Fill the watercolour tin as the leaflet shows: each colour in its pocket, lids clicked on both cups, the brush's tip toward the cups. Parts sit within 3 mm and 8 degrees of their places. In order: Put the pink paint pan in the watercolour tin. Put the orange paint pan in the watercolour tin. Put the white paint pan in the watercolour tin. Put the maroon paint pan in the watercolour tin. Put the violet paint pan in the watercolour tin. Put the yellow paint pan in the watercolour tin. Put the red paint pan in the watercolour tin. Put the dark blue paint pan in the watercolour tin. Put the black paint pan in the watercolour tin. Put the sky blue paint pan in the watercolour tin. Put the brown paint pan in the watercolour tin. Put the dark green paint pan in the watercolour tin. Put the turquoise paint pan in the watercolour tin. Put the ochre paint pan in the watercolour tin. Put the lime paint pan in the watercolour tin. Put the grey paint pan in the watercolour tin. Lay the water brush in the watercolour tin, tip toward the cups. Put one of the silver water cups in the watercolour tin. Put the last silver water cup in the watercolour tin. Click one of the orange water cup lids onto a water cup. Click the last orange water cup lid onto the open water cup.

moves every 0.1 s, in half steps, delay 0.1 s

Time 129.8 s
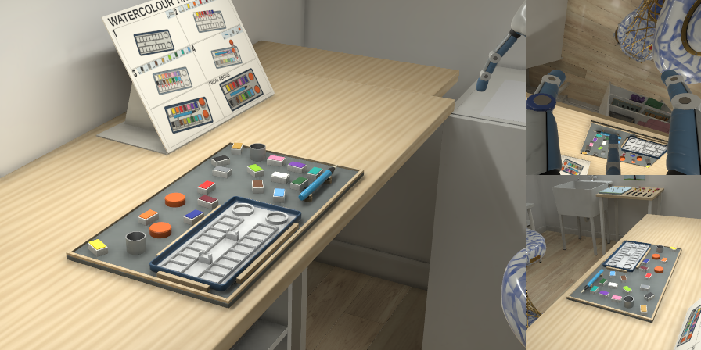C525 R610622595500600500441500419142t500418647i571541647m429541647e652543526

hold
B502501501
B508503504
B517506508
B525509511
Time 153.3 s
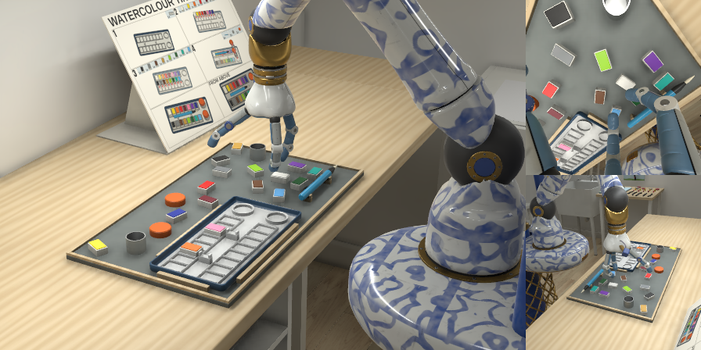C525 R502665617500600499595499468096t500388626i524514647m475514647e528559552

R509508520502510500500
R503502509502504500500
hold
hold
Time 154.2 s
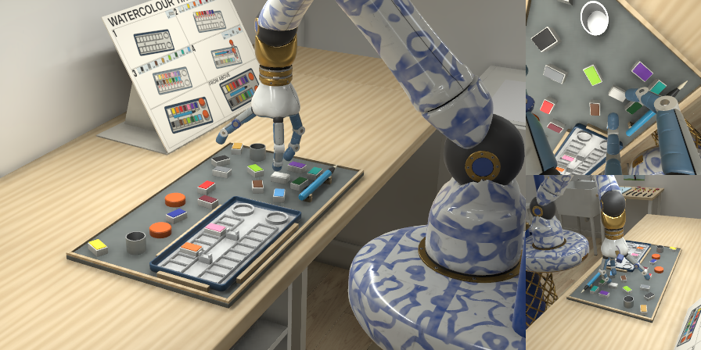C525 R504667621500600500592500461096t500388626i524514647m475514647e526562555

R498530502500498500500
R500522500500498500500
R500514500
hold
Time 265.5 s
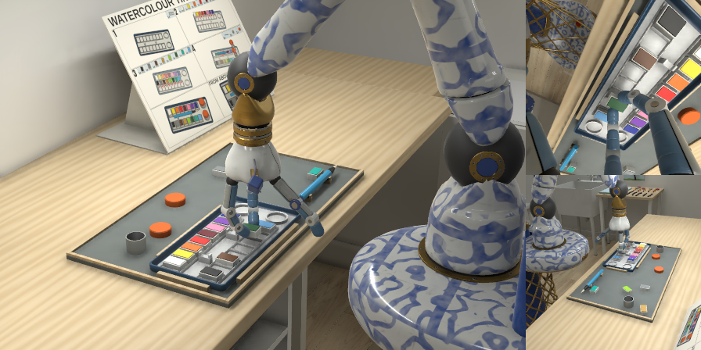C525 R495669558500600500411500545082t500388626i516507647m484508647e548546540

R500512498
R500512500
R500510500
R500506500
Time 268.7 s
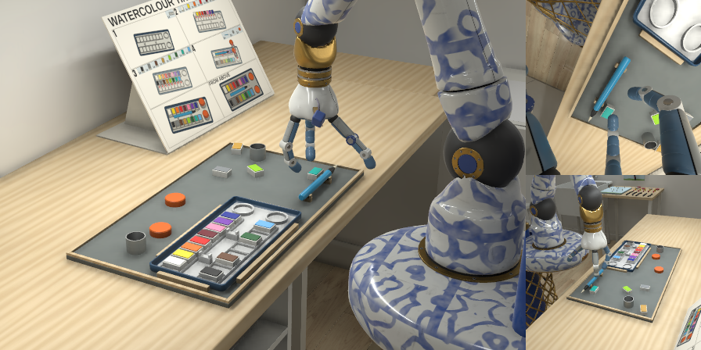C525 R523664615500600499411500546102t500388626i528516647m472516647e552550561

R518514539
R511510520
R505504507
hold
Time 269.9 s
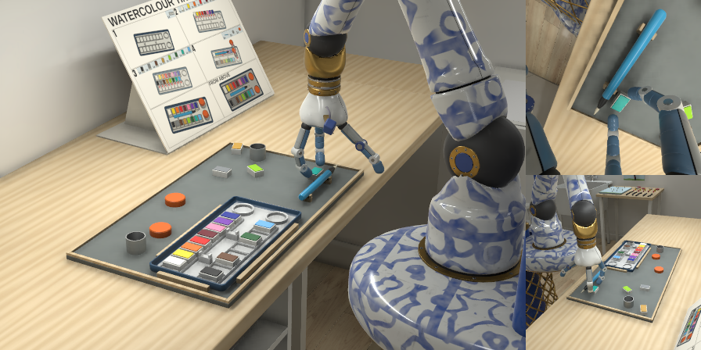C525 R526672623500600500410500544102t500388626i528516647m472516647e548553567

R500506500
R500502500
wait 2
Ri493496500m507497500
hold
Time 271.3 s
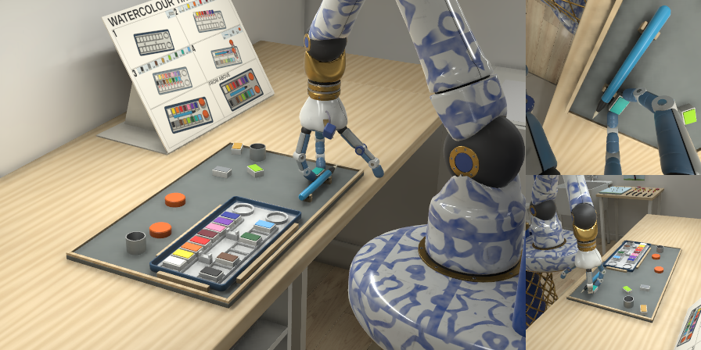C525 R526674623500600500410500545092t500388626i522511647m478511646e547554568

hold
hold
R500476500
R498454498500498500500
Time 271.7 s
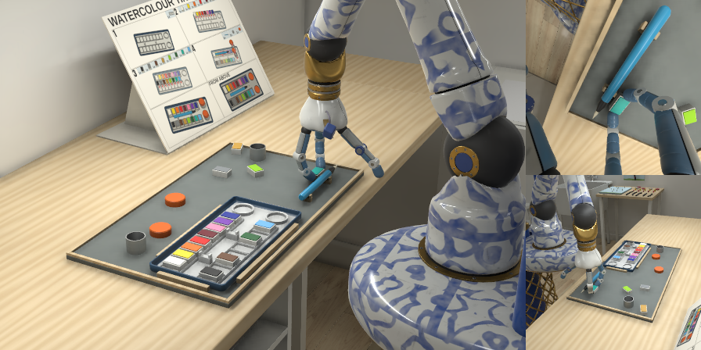C525 R526674623500600500410500545092t500388626i522512647m479511646e547554568

R493448483500486500500
R482458463500470500500
R469476440500454500500
R461490427498442500500
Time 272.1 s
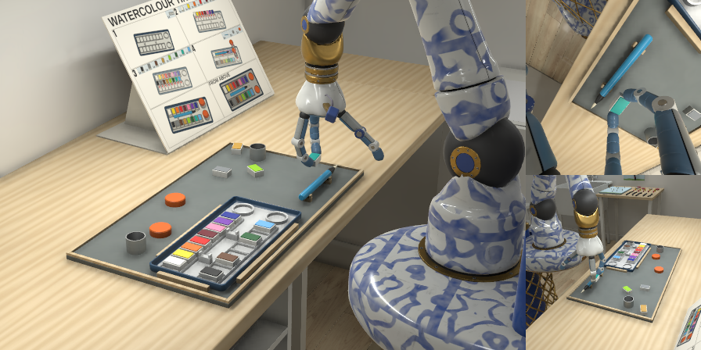C525 R523664618500600501405500531092t500388626i522512647m479512646e551550562

R458498420498436500500
R459500418498434500500
R459500416500432500500
R459500418500434500500
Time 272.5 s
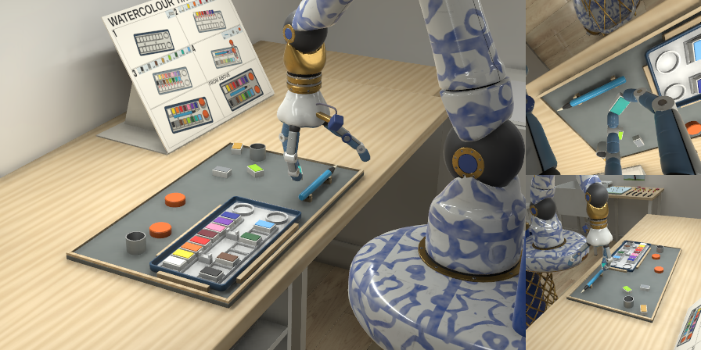C525 R515664601500600500401500485092t500388626i522512647m479512646e554547555

R456500420498436500500
R458500420498434500500
R459500418498434500500
R460500421498436500500
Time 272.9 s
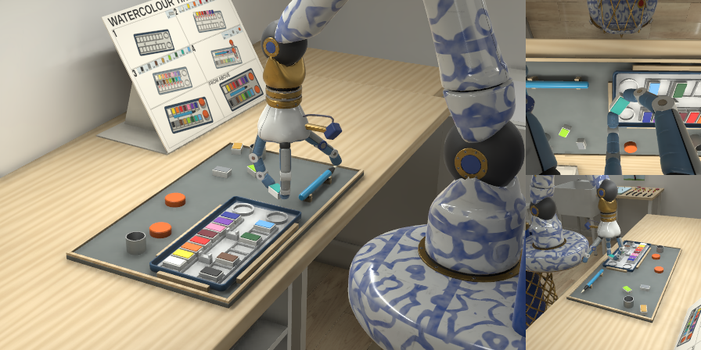C525 R506664584500600500420500441092t500388626i522512647m479512646e555545550

R463506429498442500500
R467516440500452500500
R477522456500466502500
R485524469498476502500
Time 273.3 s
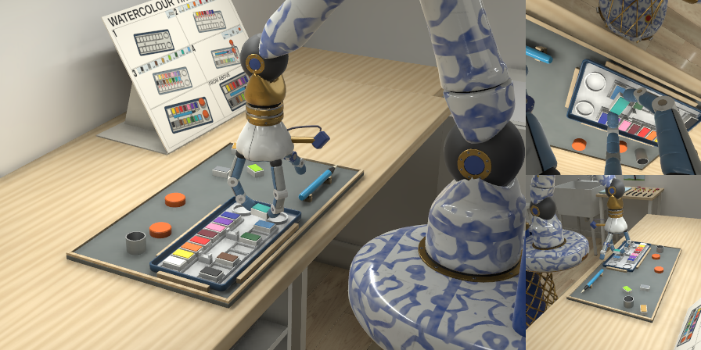C525 R499666570500600501448501414092t500388626i522512647m479512646e553545547

R492516485
R497506495500496500500
hold
hold
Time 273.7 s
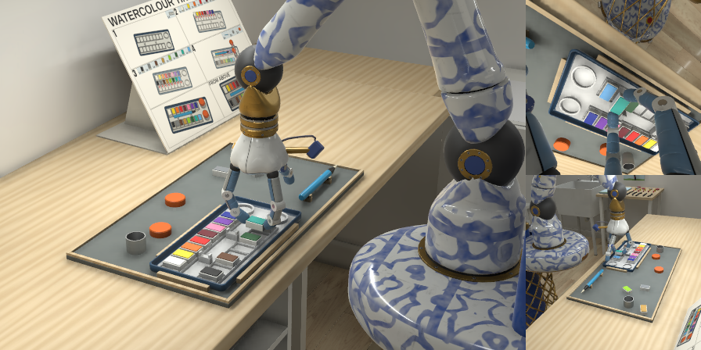C525 R498669567500600500455500411092t500388626i522512647m479512646e550546547

hold
R500500500
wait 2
R500502500
R500506498
R500510498
R500512498
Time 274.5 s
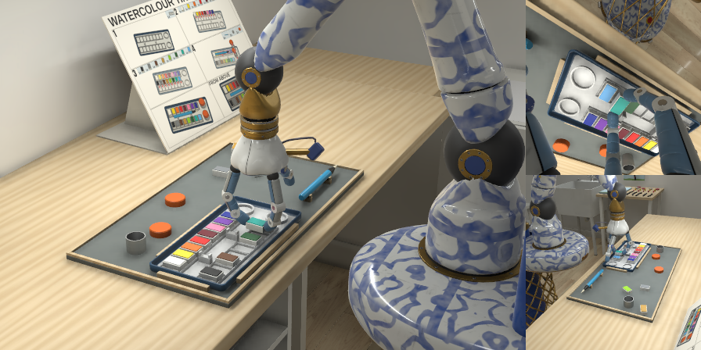C525 R498670566500600500455500411092t500388626i522512647m479512646e550547548

R500510500
R500508500
hold
R500502500
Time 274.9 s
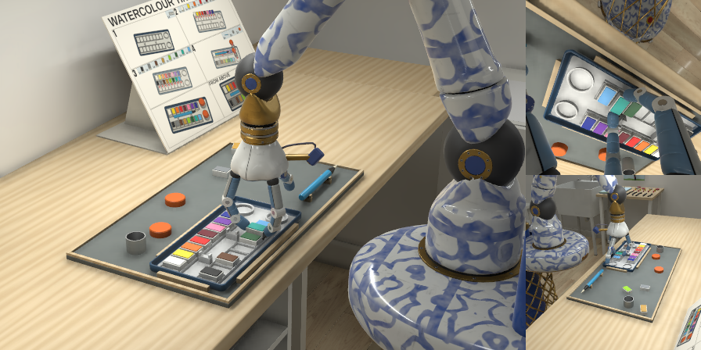C525 R498672566500600500455500411092t500388626i522512647m479512646e548547548

hold
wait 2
Ri503502500m490506500
Ri504502500m491505499
Ri505503500m492504498
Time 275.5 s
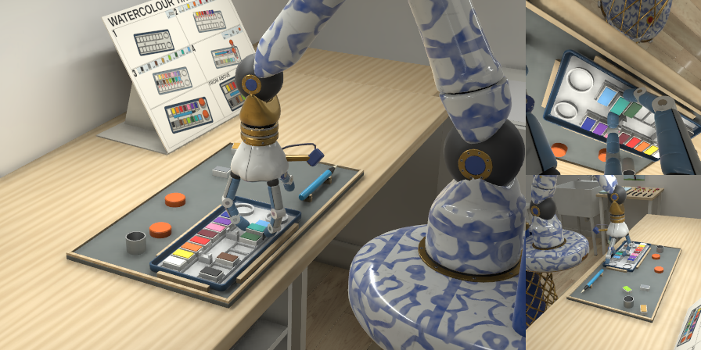C525 R498672566500600500455500411093t500388626i522513647m477513646e548547548

Ri502501500m494503499
Rm498501501
Ri498499500m501500502
hold
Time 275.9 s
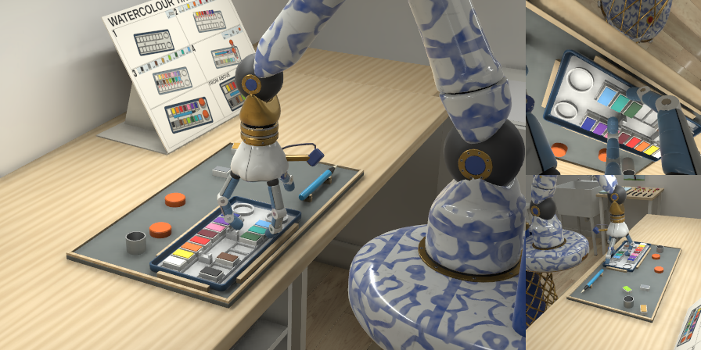C525 R498672566500600500455500411102t500388626i526514647m469517646e548547548

Ri499500500
hold
hold
R500476500
R501456504
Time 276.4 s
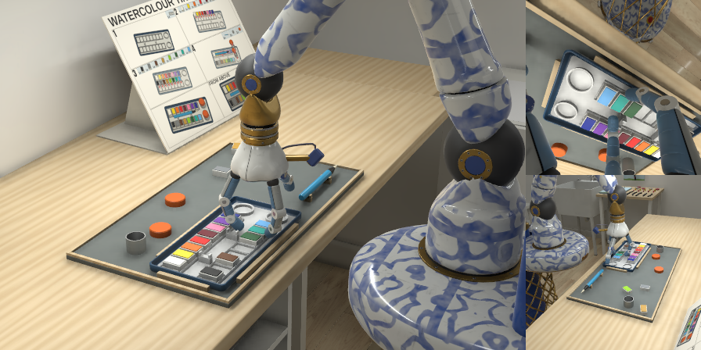C525 R498672566500600500455500411100t500388626i525514647m470517647e548547548

R499456528500510500500
R495472558500524500500
R489486591498538500500
R489496614500548500500
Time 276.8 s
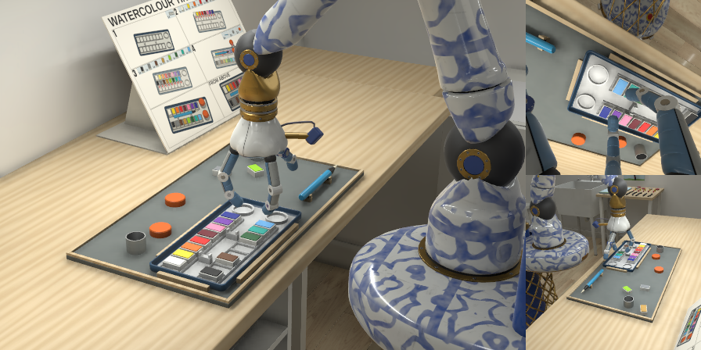C525 R496663577500600500442500418100t500388626i525514647m470517647e551547550

R489500628500552500500
R487500628500552500500
R487500626502552500500
R487500626502552500500
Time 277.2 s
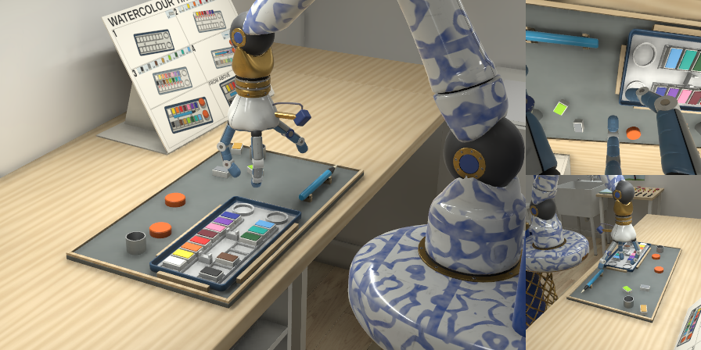C525 R494663604500600499416500446100t500388626i525514647m470517647e543553561

R489500626502552500500e459544552
R489500628502552500500
R487500628504552501500
R487500626504552501500
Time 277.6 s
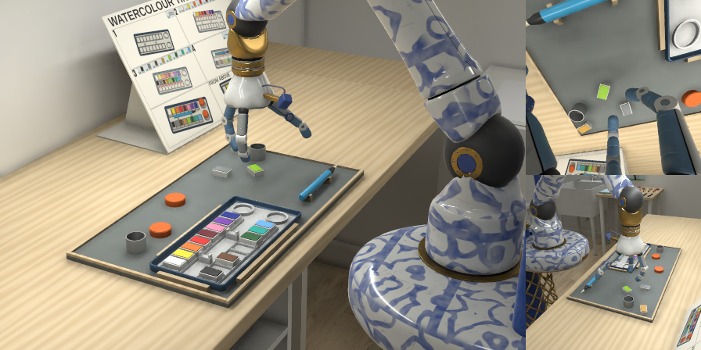C525 R491663627501600499403500475100t500388626i525514647m470517647e537560570

R488504611502546500500
R490508596502540502500
R493512570502528502500
R494514546502518502500
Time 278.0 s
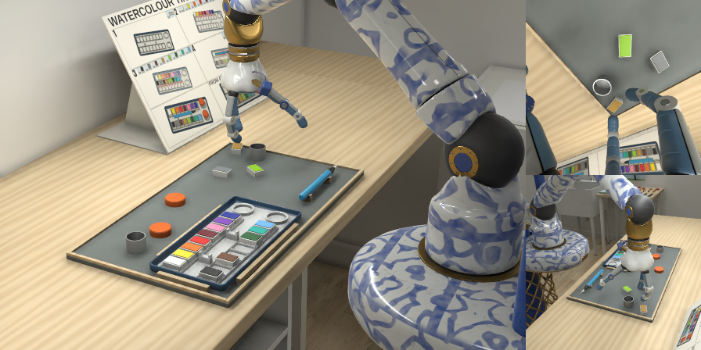C525 R489665650500600499400500509100t500388626i525514647m470517647e531577585

R496510524502510500500
hold
hold
R500500500
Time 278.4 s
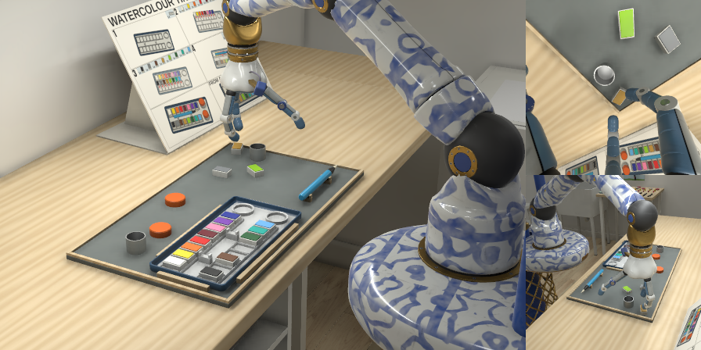C525 R489666653500600499401500513100t500388626i525514647m470517647e530580588

hold
hold
R500510500
R498522502500498500500
R498530502
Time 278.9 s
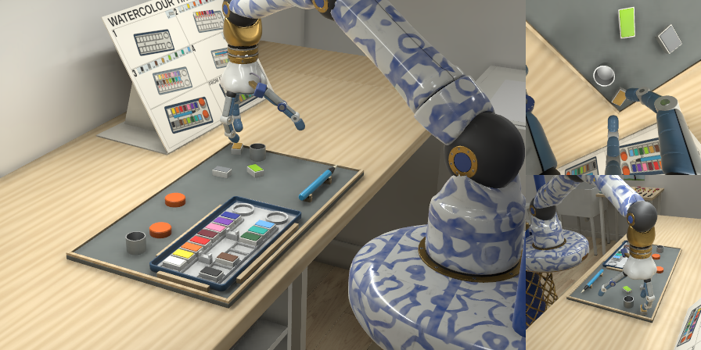C525 R489668653500600500401500513100t500388626i525514647m470517647e530580588

R500530502502498500500
R502524500
R500516500
hold
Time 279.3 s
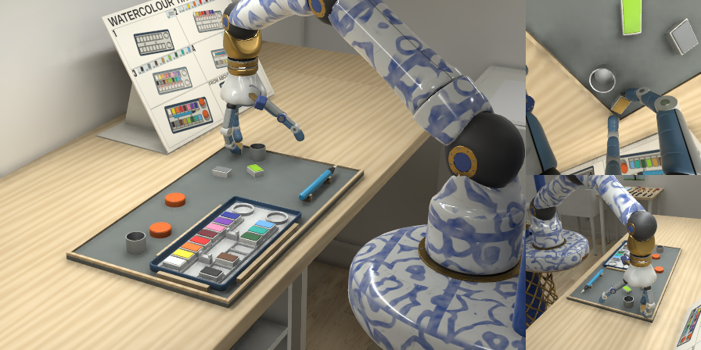C525 R488674654500600500401500512100t500388626i525514647m470517647e529582589

hold
Rm500501500
Rm500502501
Ri497498500m505498501
Rm510496501
hold
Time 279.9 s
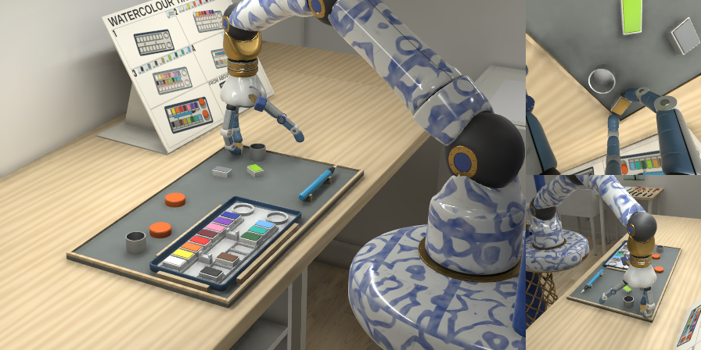C525 R488674654500600501401500512099t500388626i524514647m472516647e529582589

Rm507497500
hold
Ri498499500
Ri496499499
hold
Ri495499499
Ri495500499
Ri495500499
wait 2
R500478500
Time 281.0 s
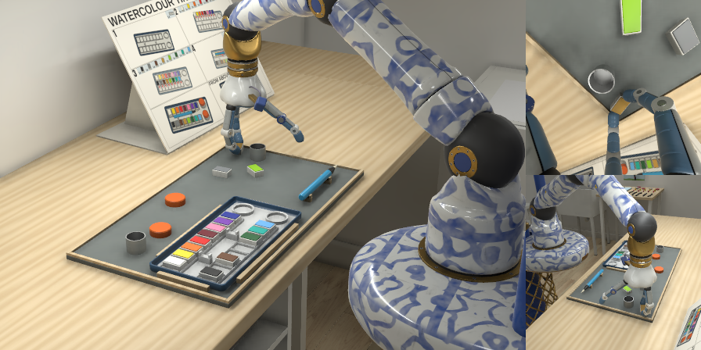C525 R488674654500600500401500512093t500388626i521512647m477513648e529582589

R501454494498498500500
R501448470500490500500
R500458441500480500500
R499476407500468500500
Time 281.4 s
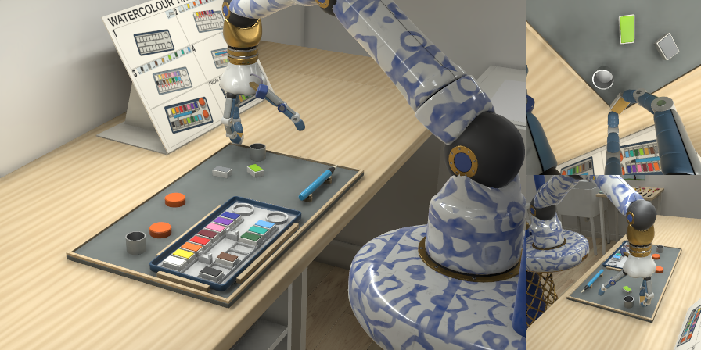C525 R488666650500600501400500507093t500388626i521512647m477513648e530578586

R499492382498460500500
R501498370498456498500
R501500368498456498500
R501500368498456500500
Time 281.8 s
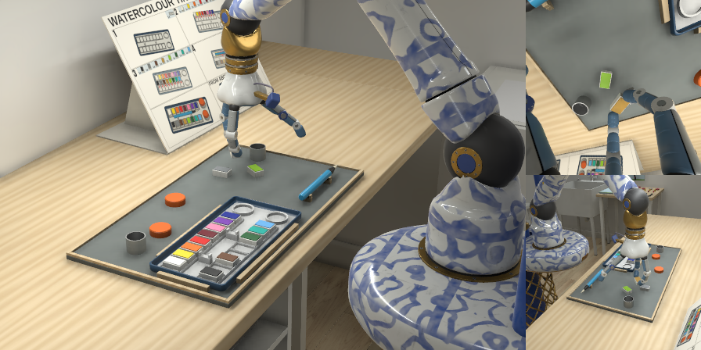C525 R489664622500600501403500475093t500388626i521512647m477513648e536560569

R499500368498456500500
R499500368498454498500
R499500368498454498500
R499500370498456498500
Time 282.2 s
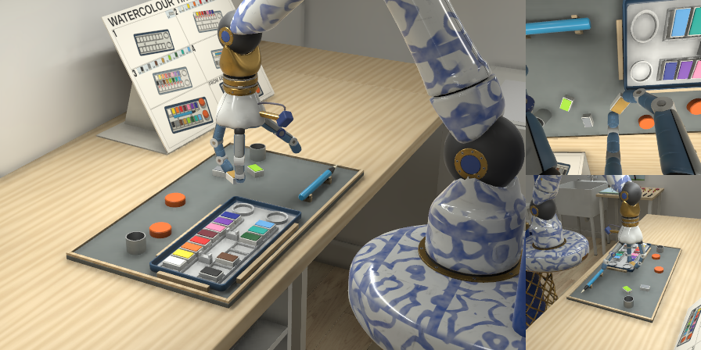C525 R489664598500600501414500449093t500388626i521512647m477513648e541554560

R501498370498456500500
R501500370498456500500
R501500372498458500500
R499506384498462498500
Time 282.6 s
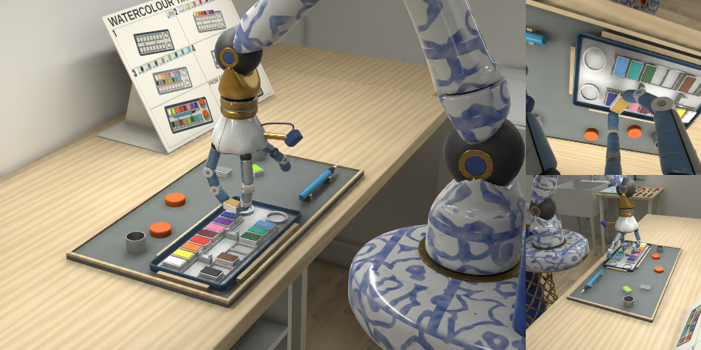C525 R489664571499600501435500424093t500388626i521512647m477513648e547548549

R500514403498466498500
R499520431498474500500
R499522455498484500500
R498514475
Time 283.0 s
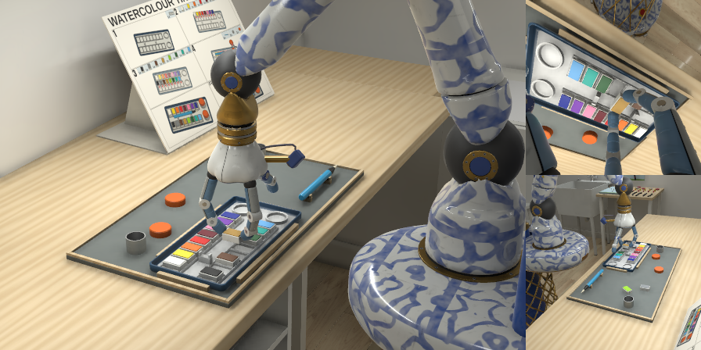C525 R489667553500600501453501412093t500388626i521512647m477513648e547547544

R500506490498498500500
hold
hold
hold
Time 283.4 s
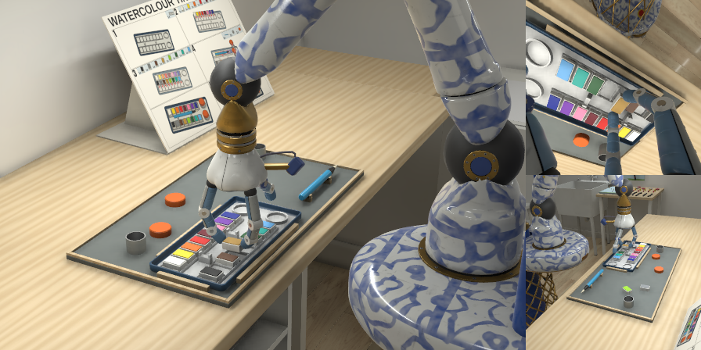C525 R489668551500600500454500411093t500388626i521512647m477513648e546548543

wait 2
R500502500500498500500
R500504498500494500500e497500493
R500506498500492500500
R500510498
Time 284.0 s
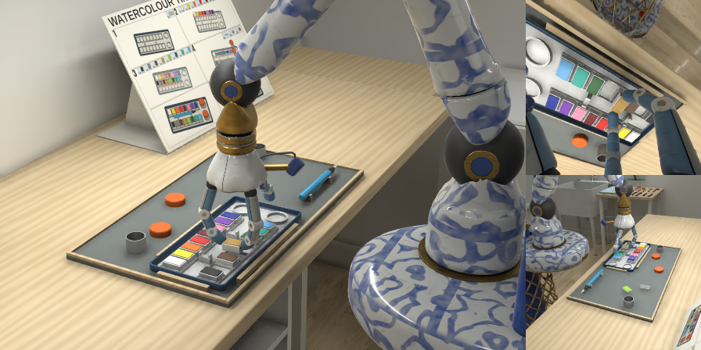C525 R489669550500600500457500410093t500388626i521512647m477513648e546548543

R502512500
R502512500
R500508500
hold
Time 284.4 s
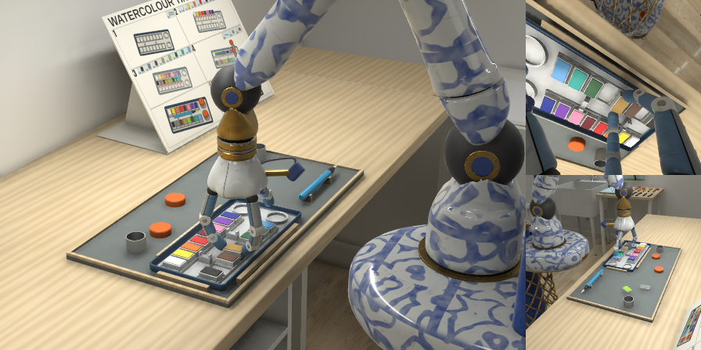C525 R489671550500600500458500409093t500388626i521512647m477513648e544548543

R498502500
hold
hold
Ri502502500m492504500
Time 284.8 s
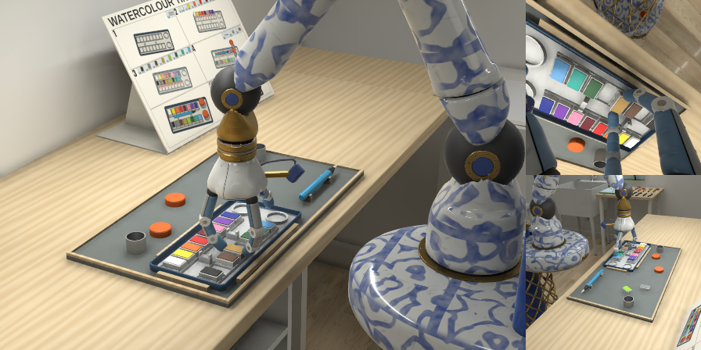C525 R489672550500600500458500409093t500388626i522512647m477513648e544549543

Ri504503500m489506500
Ri504503500
Ri502501500m496502500
Rm501500499
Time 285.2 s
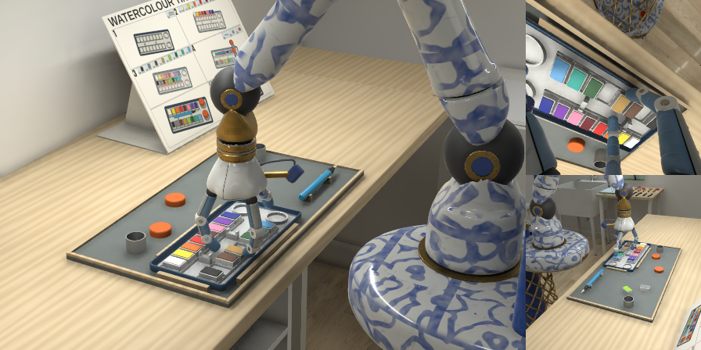C525 R489672550500600500458500409103t500388626i525515647m468518648e544549543

Ri499499500m503499499
hold
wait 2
R500476500
R501456504
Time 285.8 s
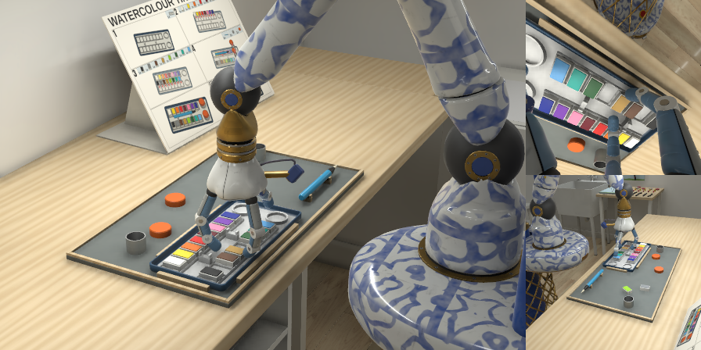C525 R489670550500600500458500409100t500388626i524514647m470517647e545548543

R504456525500506500500
R506472552500512500500
R509486583500518500500
R513494604500522500500
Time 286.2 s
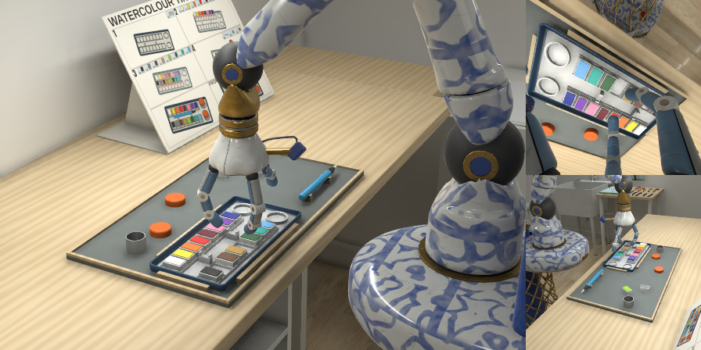C525 R490664557500600500453500412100t500388626i524514647m470517647e549546543

R514500614500526500500
R514502614500526500500
R514500614500524500500
R516498614502524498500
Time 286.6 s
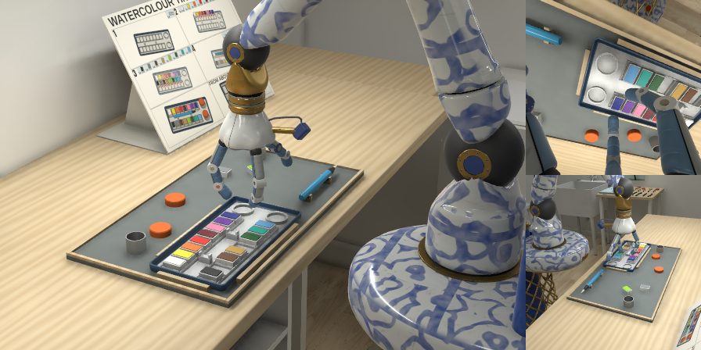C525 R492664581500600499438499422100t500388626i524514647m470517647e548548550

R514498614502526498500
R514500614502526500500
R514500614502526500500
R514500612502524500500
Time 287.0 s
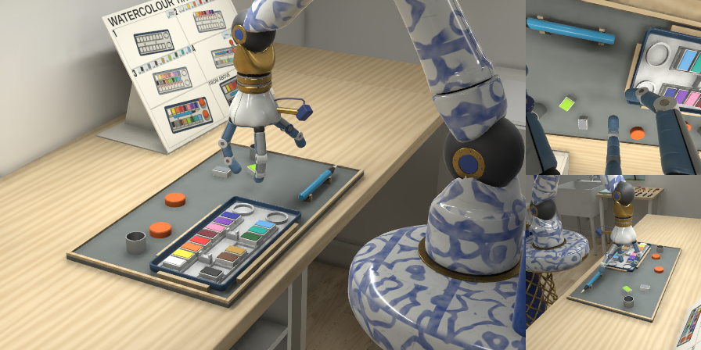C525 R496664608500600499423500436100t500388626i524514647m470517647e544553562

R512504601502522500500
R510508587502518500500
R508512562502514500500
R505514541502510500500
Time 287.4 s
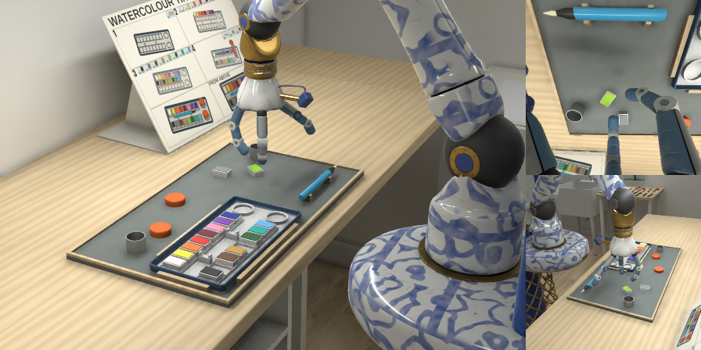C525 R498665626501600499415500447100t500388626i524514647m470517647e541559572

R503508521
R501504508
hold
hold
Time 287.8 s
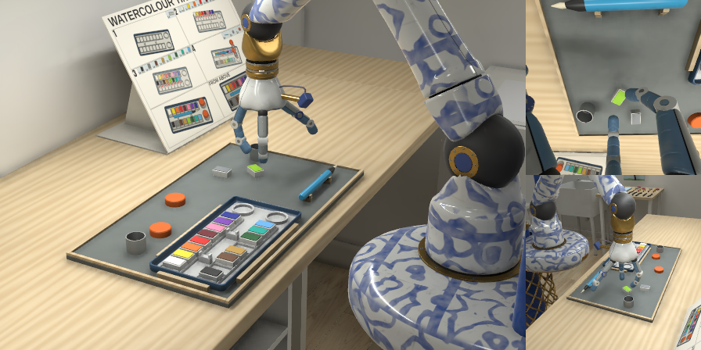C525 R498666629500600500414500449100t500388626i524514647m470517647e540561574

hold
R500510500
R498522500500502500500
R498532502
R498532502
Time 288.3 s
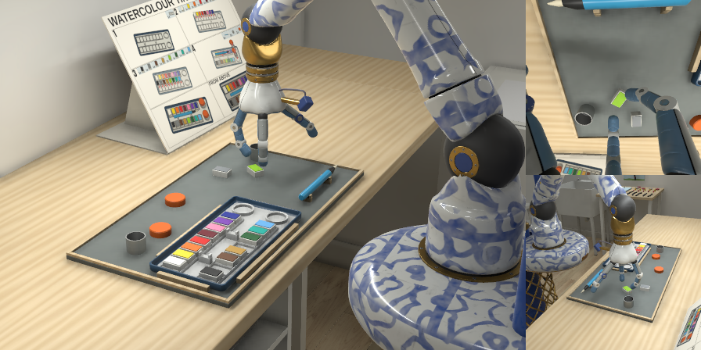C525 R498669629500600500414500449100t500388626i524514647m470517647e539561574

R500524500
R500514500
hold
hold
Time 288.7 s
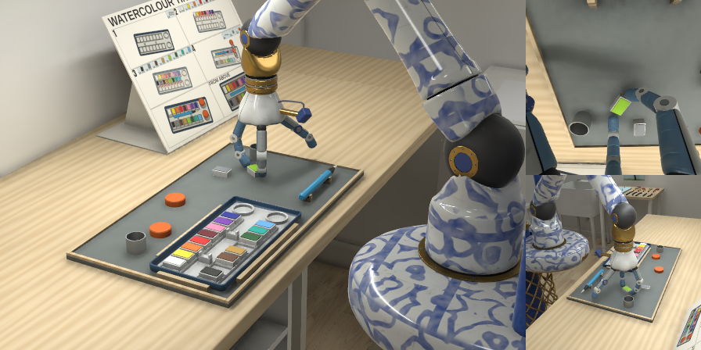C525 R498674629500600500414500450100t500388626i524514647m470517647e538564576

R502500498
hold
R500500500
Ri497498500m508495500
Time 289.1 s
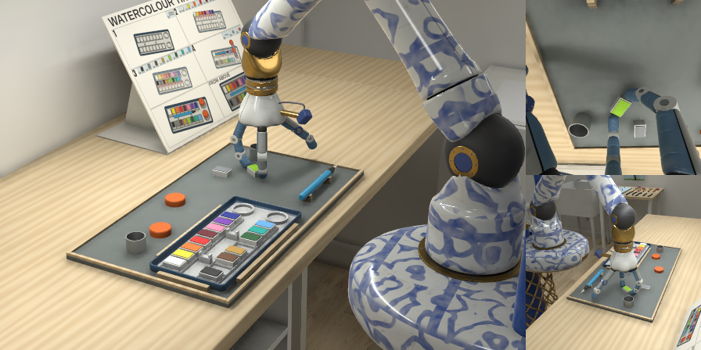C525 R498674629500600500414500450100t500388626i524514647m470517647e538564576

hold
hold
hold
Ri498499499m505498498
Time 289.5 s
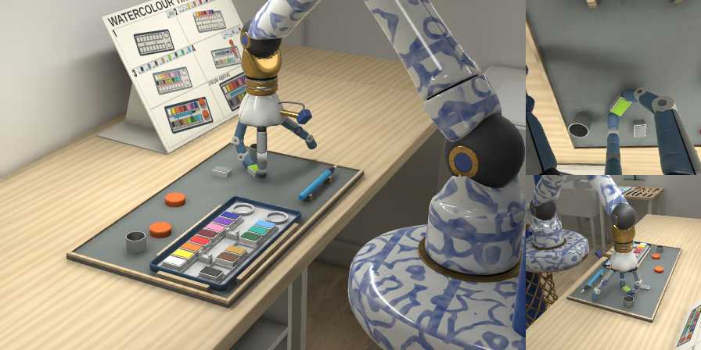C525 R498674629500600500414500450094t500388626i522513647m476513647e538564576

Ri497499498m507498497
Ri496499498m508498497
Ri494500498m508498497
Ri493500498m508499498
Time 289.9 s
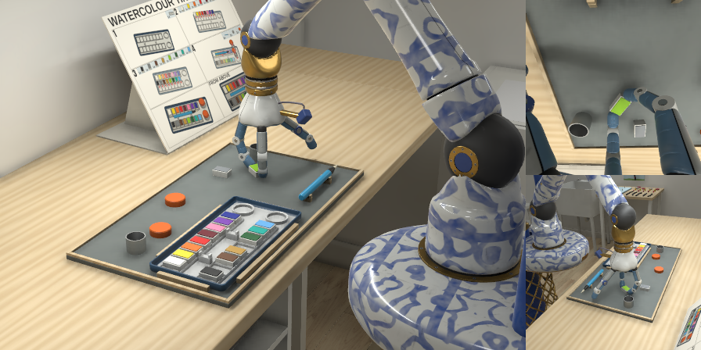C525 R498674629500600500414500450092t500388626i523512647m479512646e538564576

Ri491501498m507500498
hold
hold
R500476500e502492488
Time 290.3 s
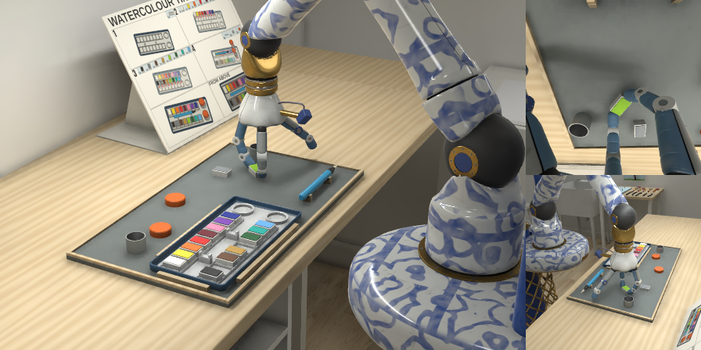C525 R498674629500600500414500450092t500388626i523513647m479512646e538564576

R501454496e509482479
R497448471500494500500e515470468
R495458442500486500500e519464457
R491474409500478500500
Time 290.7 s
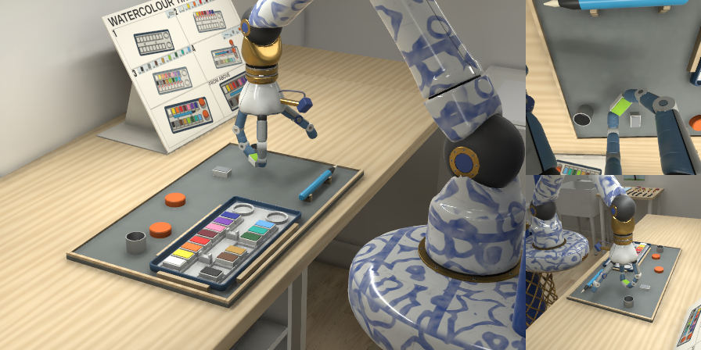C525 R497666625500600500415500447093t500388626i522514647m479512646e540558570

R490490387500472500500
R490498377498470500500
R488500374498470500500
R488500374498470500500
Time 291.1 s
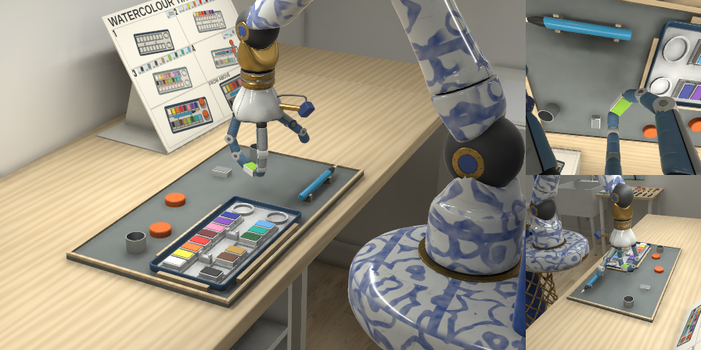C525 R496664605500600501425500434093t500388626i522514647m479512646e544552560

R488500374498470500500
R488500374498470498500
R488502376498470498500
R490508387498474500500
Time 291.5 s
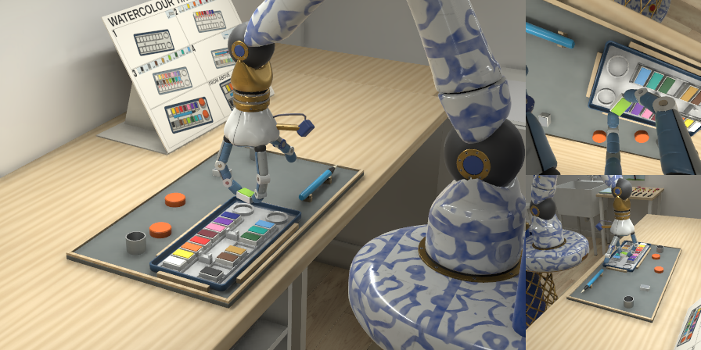C525 R493664579500600501441500419093t500388626i522514647m479512646e549548550

R491516407498478500500
R493522432498484500500
R495524455498490500500
R500516478498494500500
